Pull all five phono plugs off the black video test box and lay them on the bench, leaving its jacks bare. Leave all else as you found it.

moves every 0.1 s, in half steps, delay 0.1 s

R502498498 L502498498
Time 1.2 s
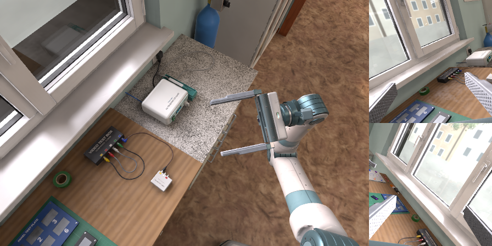C563 R530638314402507479478465591128e611716325 L445676210475507597596518523128e499733101

B500496496
B501486486
B503472472
B504458459
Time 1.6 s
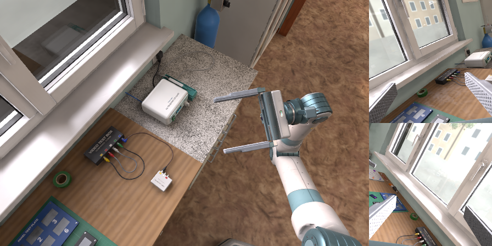C563 R536637320402507483482465592128e618716330 L447676220479507598597517520128e497733110

B504447448
B503439440
B503435436
B503435435
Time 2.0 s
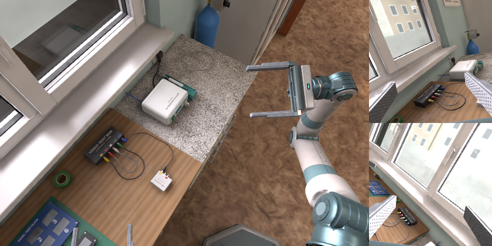C563 R561638349400507497494465594128e639716343 L459676262493507599598517506128e494733139

B503439438
B503446445
B503456456
B503468469
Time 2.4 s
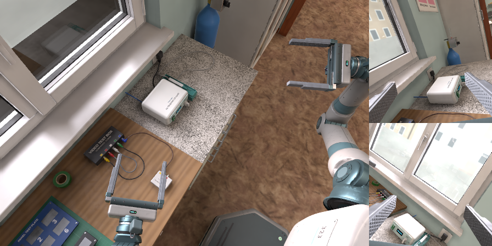C563 R596638377401507513510465593128e673716358 L481676308509507599598518489128e495733183

B502483483
hold
hold
hold
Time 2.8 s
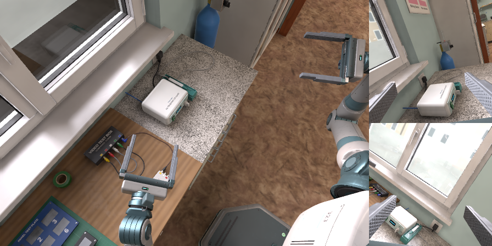C563 R605638382402507517514465593128e685716363 L487676319513507599597517485128e497733197

hold
hold
hold
hold
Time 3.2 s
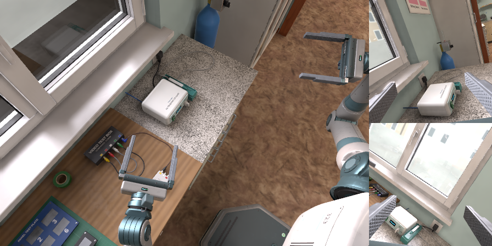C563 R606638383402507518514465593128e685716362 L487676319514507599597518485128e497733198

R496500499500500500460 L497500496500500498460
R479514520497502496460 L490504500497496492460
R457532542495506493460 L478512504492492487460
R425552556490510490460 L467518506486488480460
